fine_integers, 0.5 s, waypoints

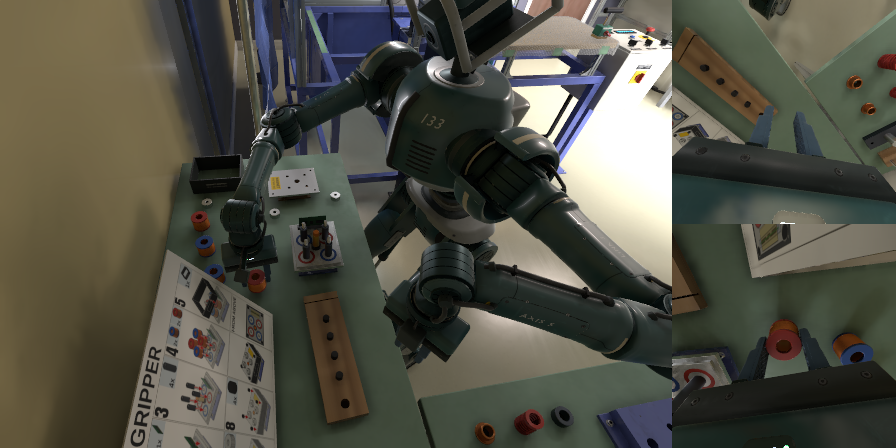R 512 48 43, -1 0 -100, 99 -14 -1, 43. L 322 371 181, 0 0 -100, -39 92 0, 29. Base. Camera 554 527 728, -31 -61 -73, -91 41 4
51207,4797,4291,-23671,-20562,35,4335,32201,37140,18068,-6302,30738,30,2918,0,0,0

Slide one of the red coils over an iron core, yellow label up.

49880,4829,21503,-23592,-20642,13,3339,32172,37137,18085,-6301,30733,30,2917,0,2,0
